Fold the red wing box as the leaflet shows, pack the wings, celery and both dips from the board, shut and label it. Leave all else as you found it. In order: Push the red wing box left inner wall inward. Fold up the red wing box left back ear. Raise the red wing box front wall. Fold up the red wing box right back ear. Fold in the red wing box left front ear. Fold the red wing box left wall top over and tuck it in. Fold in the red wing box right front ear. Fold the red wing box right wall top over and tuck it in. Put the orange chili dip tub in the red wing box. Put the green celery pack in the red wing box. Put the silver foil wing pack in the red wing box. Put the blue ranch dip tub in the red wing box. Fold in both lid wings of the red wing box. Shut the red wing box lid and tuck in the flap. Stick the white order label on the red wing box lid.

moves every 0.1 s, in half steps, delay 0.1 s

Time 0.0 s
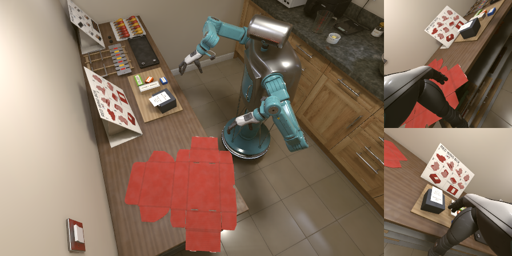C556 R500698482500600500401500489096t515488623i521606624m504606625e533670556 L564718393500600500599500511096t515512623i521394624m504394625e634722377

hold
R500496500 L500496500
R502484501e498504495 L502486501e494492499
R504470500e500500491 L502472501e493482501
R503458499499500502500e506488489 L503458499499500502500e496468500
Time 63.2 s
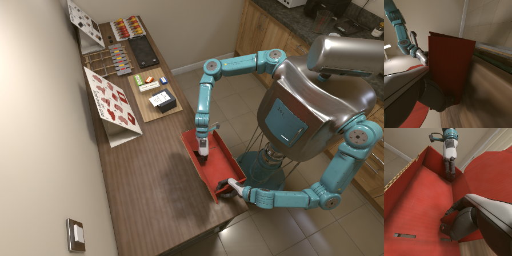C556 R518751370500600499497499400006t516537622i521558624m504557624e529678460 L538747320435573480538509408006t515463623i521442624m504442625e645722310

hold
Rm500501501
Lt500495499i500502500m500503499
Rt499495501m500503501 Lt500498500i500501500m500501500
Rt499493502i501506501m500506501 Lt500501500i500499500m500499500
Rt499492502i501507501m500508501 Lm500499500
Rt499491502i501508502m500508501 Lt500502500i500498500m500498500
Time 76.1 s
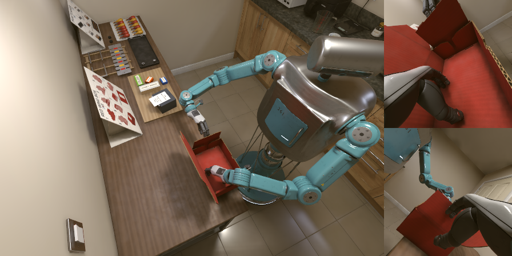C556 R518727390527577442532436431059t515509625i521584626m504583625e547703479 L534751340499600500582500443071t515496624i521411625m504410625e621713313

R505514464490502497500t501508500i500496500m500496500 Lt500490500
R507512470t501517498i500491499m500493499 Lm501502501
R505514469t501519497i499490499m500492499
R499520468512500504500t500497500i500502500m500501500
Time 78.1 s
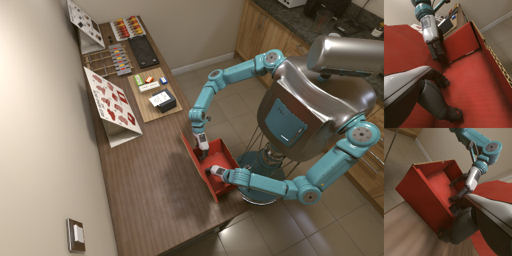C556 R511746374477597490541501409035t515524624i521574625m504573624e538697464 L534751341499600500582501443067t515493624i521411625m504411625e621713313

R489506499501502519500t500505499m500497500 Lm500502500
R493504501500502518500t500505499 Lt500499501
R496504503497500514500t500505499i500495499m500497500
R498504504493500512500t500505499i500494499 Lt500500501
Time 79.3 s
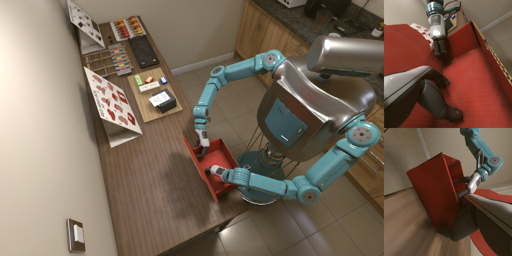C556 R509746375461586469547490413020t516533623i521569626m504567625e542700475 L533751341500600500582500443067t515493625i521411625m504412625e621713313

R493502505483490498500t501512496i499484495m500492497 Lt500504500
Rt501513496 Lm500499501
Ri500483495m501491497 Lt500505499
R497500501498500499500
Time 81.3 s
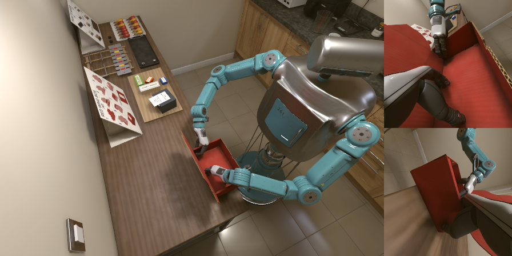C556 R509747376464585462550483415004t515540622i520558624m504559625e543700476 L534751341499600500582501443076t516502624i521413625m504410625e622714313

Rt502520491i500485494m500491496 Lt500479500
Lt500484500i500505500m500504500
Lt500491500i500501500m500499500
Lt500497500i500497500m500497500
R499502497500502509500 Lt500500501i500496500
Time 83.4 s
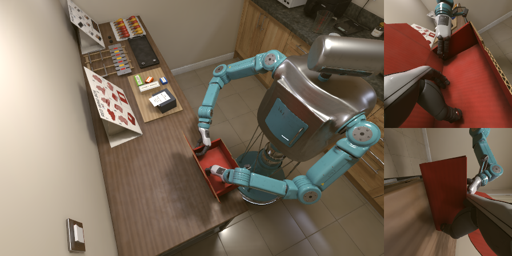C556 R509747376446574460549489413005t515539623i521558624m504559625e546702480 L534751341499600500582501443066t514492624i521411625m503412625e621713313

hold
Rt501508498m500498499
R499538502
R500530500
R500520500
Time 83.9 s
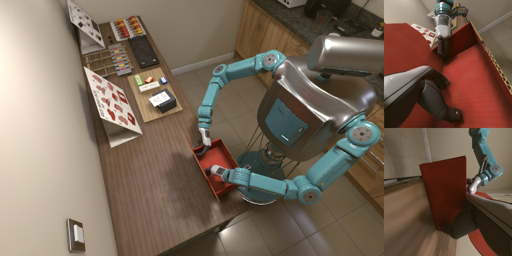C556 R509747376446574460549489413005t515538623i521558624m504559625e546702480 L534751341499600500582500443066t514492624i521411625m504412625e621713313

R500514500
R501512498
R501512498
hold
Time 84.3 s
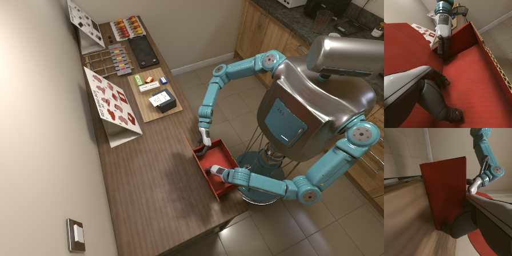C556 R509747376445573460549490413006t516538623i521558625m504559625e546702480 L534751341499600500582500442066t515493624i521411625m504412625e621713313

hold
R501508498t500510497i500494498m500497499 L506502489501496498500
R501502498t500514495i500492497m500495498 L507484483501488498500
R500502500t500514494i500491496 L502480474500476500500t501502500
R496504503t500515494i499489496m500493497 L499486472500472500500
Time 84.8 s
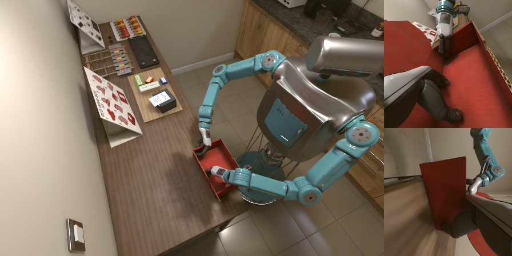C556 R509746375444573460549491414005t516539623i521559625m504559625e546702481 L534750339500600500584500446069t515494624i521411625m504410625e622714312

R484504505 L486496484500482500500
R468506505 L466500496
R451506515498502504500 L448500513
R440506527498502504500 L437500525500502500500
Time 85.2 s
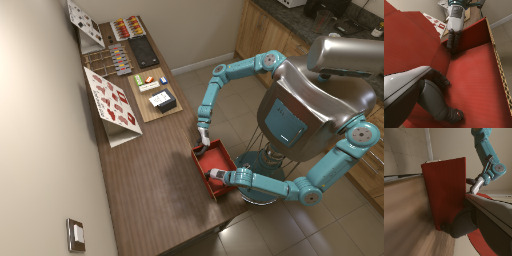C556 R506746376443572461549491413004t516539623i520558625m504558625e546701480 L531748336500600500590500457070t515495624i521411625m504411626e621713313

R436506543 L434500539
R434504556500502504500 L436500552500502500500t500496500i500503500m500503500
R440504566 L446496564t500493500i500506500m500508500
R448504572498500504500 L457486572499502502500m500505500e456464536
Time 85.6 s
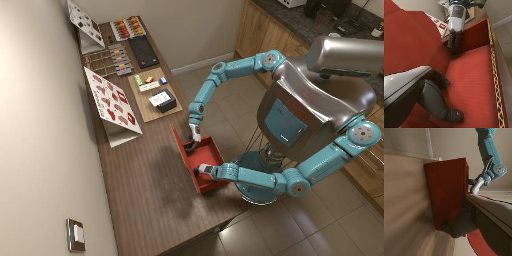C556 R493746384443573462547491412004t517539623i520558625m504558625e544698482 L518748343501600500590499456068t515495624i521412625m504411626e608707321

R459506578 L471462580t500494500i500505500m500505500e461456513
R464504580t498515494i500489496m501496498 L482438581t500499500i500501500m500501499e464450504
R466504581 L492426579t500494500i500504500m500503499e467446498
R463502582 L501422571t500488499i500509499m500505499e471440491
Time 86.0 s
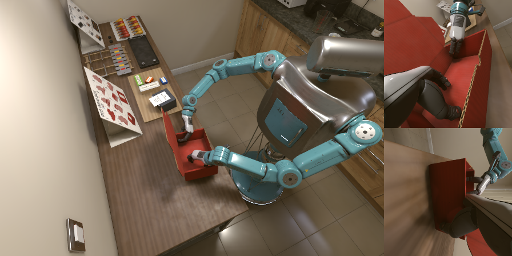C556 R484746399443573462547491412004t518539623i520559625m504556624e546697487 L511740359500600500589500455055t515488624i521418625m504418625e599697326

R462502584t496516494m500498500 L515414544t501480497i500513498m500507499e479438471
R463502587 L529412509t500503501i500499501m500501501e497452455
R466502581 L547428466500498509500i500494501m500498501e527486428
R468504573 L562448431498494517500t498513502e555512405
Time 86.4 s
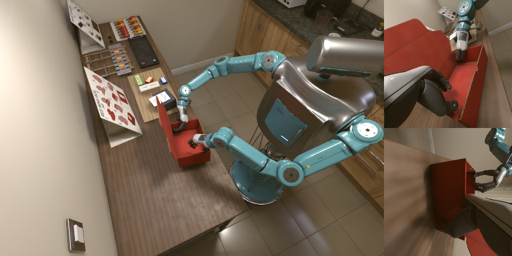C556 R476746417443572462547491412004t518539623i521559625m504556625e548695492 L513722369499600500590500455033t517473623i521427624m504423624e595685321

R475504559t495515493i500488495m500497498 L568468411499492515500t499506500e570528406
R479502543 L565478408499490511500e573524419
R487502529 L563488407499488502500
R492502519t496512496i499491497m500498499 L564496405500486496500
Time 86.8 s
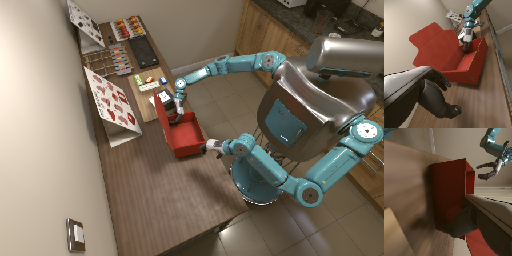C556 R470746429443572462547491412004t518539623i521559625m504556624e548694492 L526713353488599498591510461051t515486625i521420625m504421625e608689302

R495504509t499504499i500497499m500499500 L563502402500484491500t500499500
R498500504501500503500t501500500i500501500m500499500 L563502402501484489500
R512480504510502494500t501499500i500502500m500500499 L564500405501484489500
R523458508518506483500t501499500i500503500m500501499 L563502407501484489500
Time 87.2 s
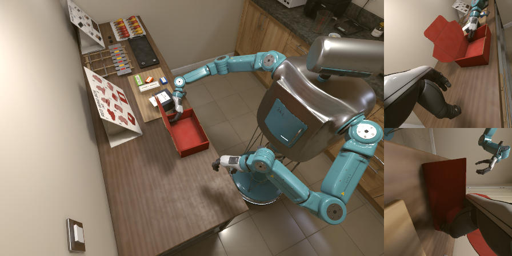C556 R469746432443573462547491412006t517538624i521559625m504558625e547694492 L540712333493600498596506471050t515486624i521420625m504421625e624689289

R529444509523508478500t500499499i500503500m500502499 L563502407500484491500
R528444508523508474500t500494500i500506501m500506500 L563502407500486491500
R513438505522506467500t499487501i500511501m500511500 L562500406500486491500
R500432500521502457500t498481501i500515501m500515501e452462454 L562502406501484489500
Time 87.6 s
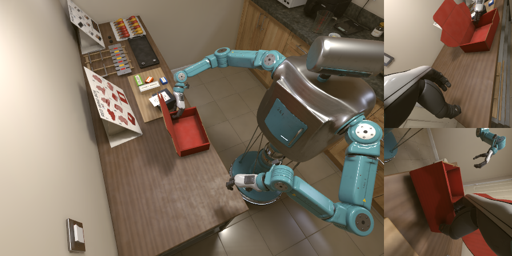C556 R475736434453585478541499409013t518535623i521563625m504561625e547684498 L555713313500600498598500482050t515485624i521420625m504421625e641687280

R493426496521500452500t498483501i500514500m500515501e439464427 L563502407501484489500
R491426495519500456500t499489500i500508499m500510500 L564502405500484491500
R497452496513500471500 L564500405500484491500
Rt500498500 L563500407500484491500
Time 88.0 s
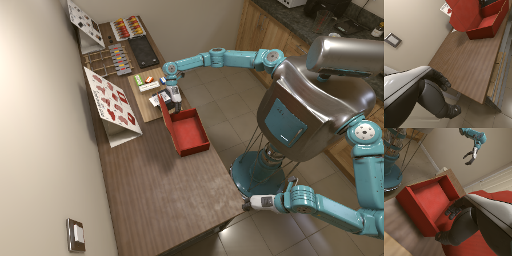C556 R476721435482598492540500408049t515515625i521580626m504579626e536677485 L569713293507600499600493494050t515485624i521420625m504421625e658681276

L562502409500484491500
L558502413500486491500
R498500499 L536502445
L513500480499496497500
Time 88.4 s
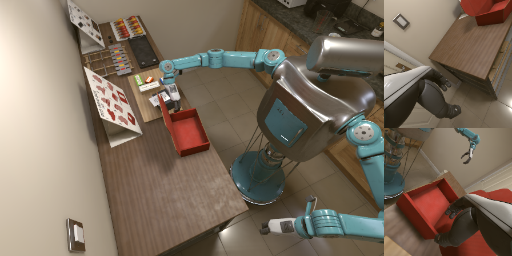C556 R476719435487599494540500408052t515513625i521580625m504580625e534675482 L583713274513599501599487505050t515485624i521420625m504421625e671675275

hold
hold
hold
hold
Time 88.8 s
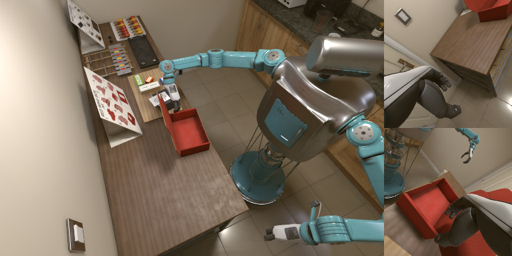C556 R476719435487599494540500408052t515513625i521580625m504580625e534675482 L584713271514599501599486507050t515485624i521420625m504421625e672674275

R502500501 L502500501
R504500502
L502500501
hold
hold
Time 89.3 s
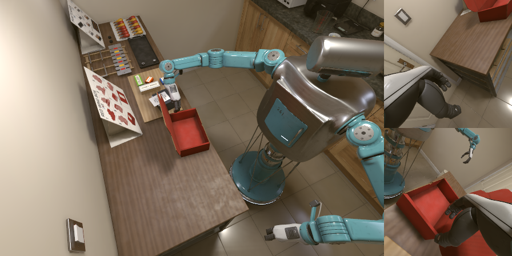C556 R476719435487599494540500408052t515513625i521580625m504580625e534675483 L585713271514599501599486507050t515485624i521420625m504421625e672674275

R528502508
R555500516
R568500521
R565500519
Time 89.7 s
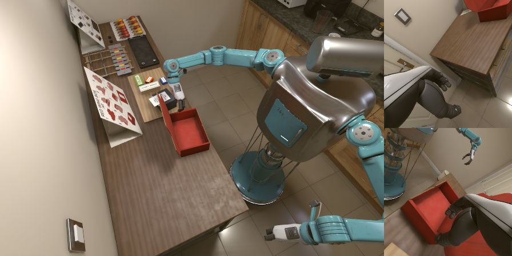C556 R484719437487599495540500408052t515513625i521580625m504580625e538676490 L585713271514599501599486507050t515485624i521420625m504421625e672674275

R542500511 L500500500
hold
hold
hold
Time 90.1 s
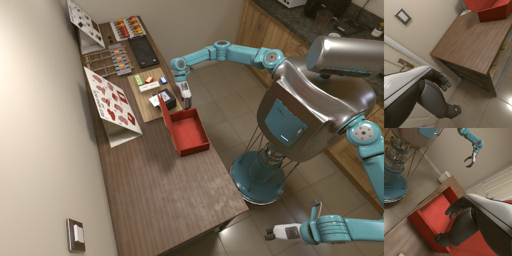C556 R491719439487599495540500408052t515513625i521580625m504580625e544675499 L585713271514599501599486507050t515485624i521420625m504421625e672674275

hold
B500499500
B501493500
B504481500
B507468500
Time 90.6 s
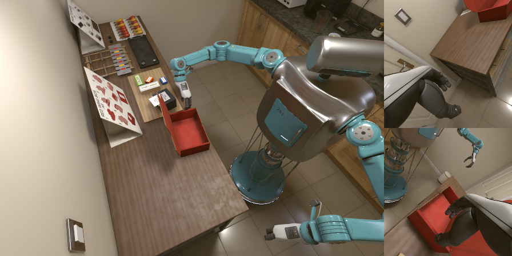C556 R490719439487599495540500408052t515513625i521580625m504580625e543675500 L584713272514599501599486507050t515485624i521420625m504421625e672674276

R495504504 B509456500
B510447499
B511442499
B512441500
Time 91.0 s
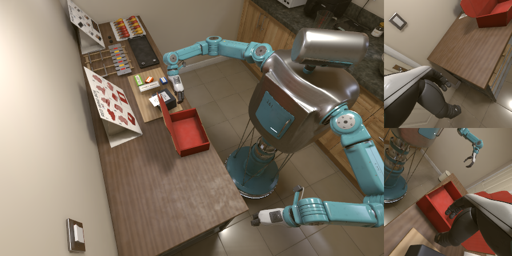C556 R478719454487599495540500408052t515513625i521580625m504580625e531675514 L572713286514599501599486507050t515485624i521420625m504421625e660674290

B511442500
B510446500
B509454500
B507464500
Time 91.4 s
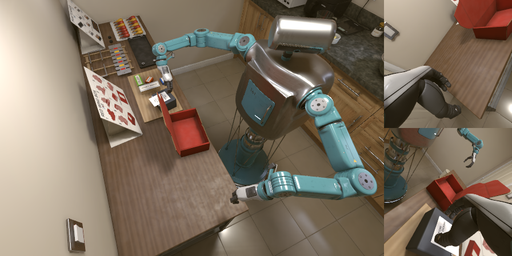C556 R461719474487599494540500408052t515513625i521580625m504580625e515675534 L555713307514599501599486507050t515485624i521420625m504421625e643674310

B505476500
B502490500
hold
hold
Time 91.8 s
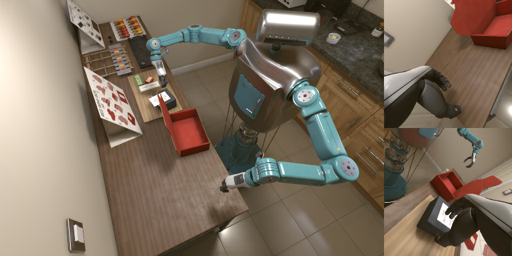C556 R453719483487599494540500408052t515513625i521580625m504580625e507675543 L547713316514599500599486507050t515485624i521420625m504421625e635674319

hold
hold
hold
hold
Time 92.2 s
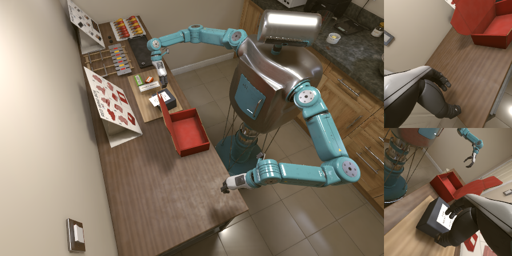C556 R454719483487599494540500408052t515513625i521580625m504580625e507675542 L548713315514599501599486507050t515485624i521420625m504421625e636674318

hold
hold
R488498514500530500500t500499499i500501500m500501500
R478496529501560503500t500497499i500502500m500502500
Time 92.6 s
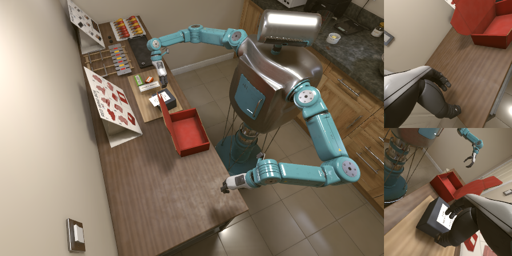C556 R454719483487599494540500408052t515513625i521580625m504580625e507675542 L548713315514599501599486507050t515485624i521420625m504421625e636674318

R474494536501572503500t500497500m500502500
R474494536499572502500
R472496535501572503500
R472496535501572503500
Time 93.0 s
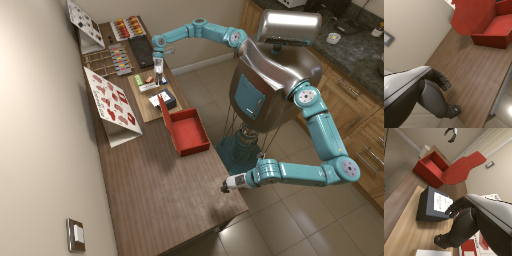C556 R449718490485599502493501400057t515510624i521582625m504582625e514670551 L548713315514599501599486507050t515485624i521420625m504421625e636674318

R473496533501574503500
R472496535499574502500
R469498533499572502500
R466502534501572503500
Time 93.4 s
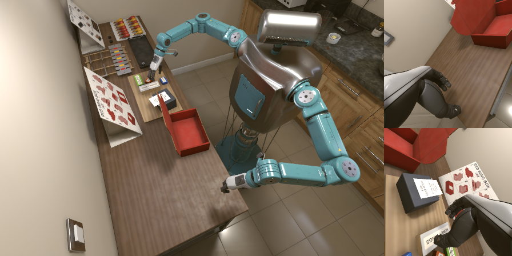C556 R443717497487599510443501418057t515510624i521582625m504582625e519665556 L548713315514599501599486507050t515485624i521420625m504421625e636674318

R462506532502574501500
R461506531502574501500
R460506533504574502500
R460508533504574502500
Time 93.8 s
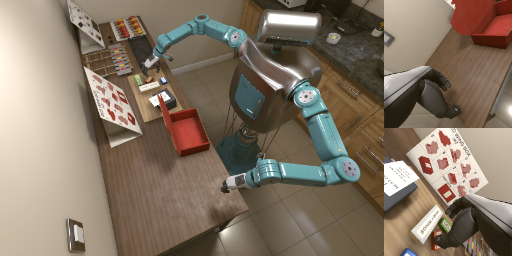C556 R435718505493598516409501459057t515510624i521582625m504582625e516667554 L548713315514599501599486507050t515485624i521420625m504421625e636674318

R460508533502574501500e461528454
R460512533503572499500e458528446
R466528534504564500500e461530445
R474546532504554500500e473530454
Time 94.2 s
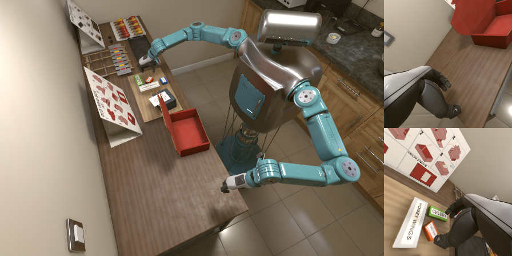C556 R427720512503598519401500512057t515510624i521582625m504582625e509674544 L548713315514599501599486507050t515485624i521420625m504421625e636674318

R487558525502534501500e487524473
R499560515
R504540509
hold
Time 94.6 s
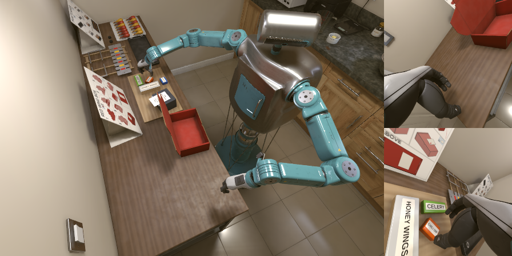C556 R424731517508598519407500537057t515510624i521582625m504582625e505679538 L548713315514599501599486507050t515485624i521420625m504421625e636674318

hold
hold
R498524508
R496546516
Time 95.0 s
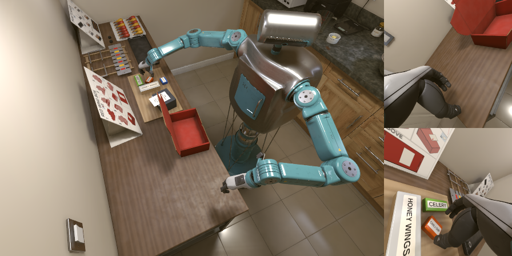C556 R424733518507598519407500537057t515510624i521582625m504582625e506680538 L548713315514599501599486507050t515485624i521420625m504421625e636674318

R497552514500498500500
R502546510
R503536506
R502528505
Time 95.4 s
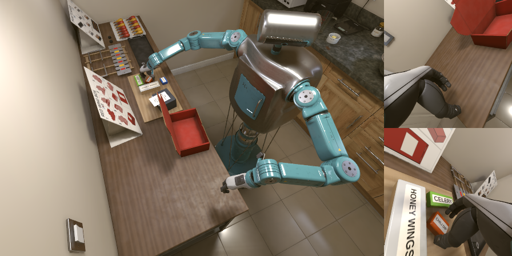C556 R424744521507598519407500536057t515510624i521582625m504582625e507683538 L548713315514599501599486507050t515485624i521420625m504421625e636674318

R501514503
hold
hold
R500500500t500503500i500497500m500497500
Rt500509500i500491500m500492500
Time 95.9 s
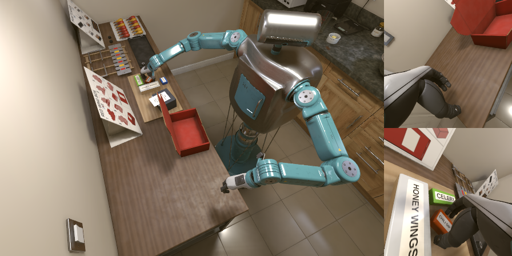C556 R424746521507598519407500536057t515510624i521582625m504582625e507684538 L548713315514599501599486507050t515485624i521420625m504421625e636674318

Rt500512500i500488500m500488500
Rt500511500i500490500m500489500
Rt500502500i499500500m500501500
Rt500505499i500499500m500502500
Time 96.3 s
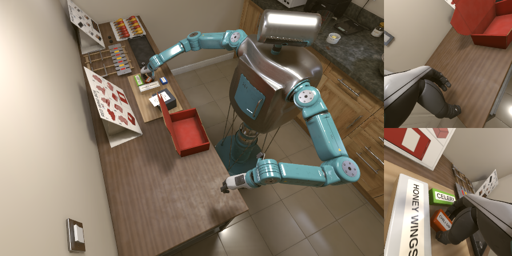C556 R424746521507598519407500536038t515519625i521572625m504572626e507684538 L548713315514599501599486507050t515485624i521420625m504421625e636674318

Rt500509498i500496499m500500499
hold
R500496500t501510498i500491498m500495499
R497480496
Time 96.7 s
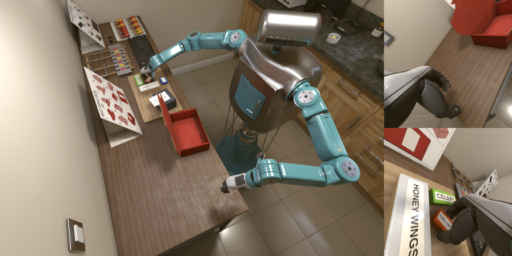C556 R424746521507598519407500536038t515521624i521573625m504574625e507684538 L548713315514599501599486507050t515485624i521420625m504421625e636674318

R498460492
R497450489i499493499
R496452491
R497470494
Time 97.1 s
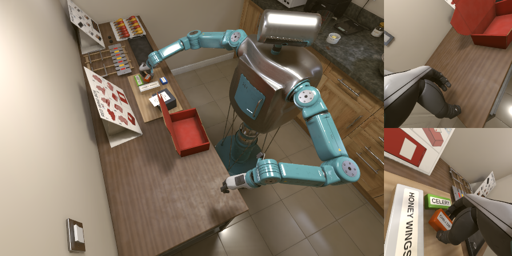C556 R423738519507598519407500536037t515521624i521572625m504573625e506682538 L548713315514599501599486507050t515485624i521420625m504421625e636674318

hold
hold
R500500500
R501494498500496500500
R506466485500472500500
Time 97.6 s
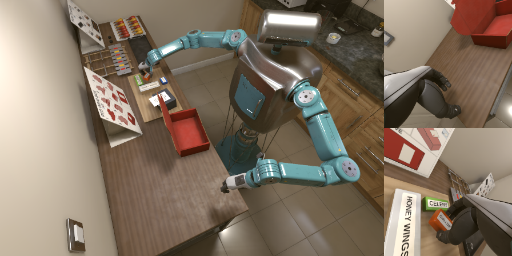C556 R423735519507598519407500536037t515521624i521572625m504573625e506681538 L548713315514599501599486507050t515485624i521420625m504421625e636674318

R512440470500448500500
R529450454500434500500
R547476441501428498500
R555492434499428497500
